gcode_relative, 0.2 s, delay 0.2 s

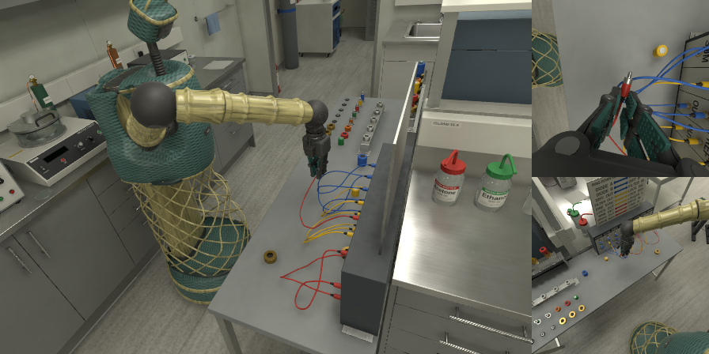R 742 -221 169, 2 5 -100, 91 -42 0, 12. Camera 915 -1163 875, -30 74 -60, 95 28 -12

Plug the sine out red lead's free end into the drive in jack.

G91 G1 X-0.7 Y-54.2 Z3.8 A0.2 B0.0 C-9.5 S0.3
